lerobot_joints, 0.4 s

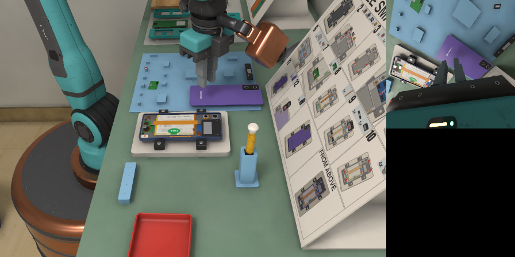R joints 12 -18 121 0 80 12, 446 -80 922, -4 1 -100, 40 92 -1, 17. Camera 679 -702 1364, -30 69 -66, 93 37 -3
{"j1.pos": 11.7, "j2.pos": -18.2, "j3.pos": 120.5, "j4.pos": -0.1, "j5.pos": 80.2, "j6.pos": 12.0, "grip.pos": 15}

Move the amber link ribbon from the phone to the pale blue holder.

{"j1.pos": 26.5, "j2.pos": -19.4, "j3.pos": 121.5, "j4.pos": -2.6, "j5.pos": 81.3, "j6.pos": -34.3, "grip.pos": 15}
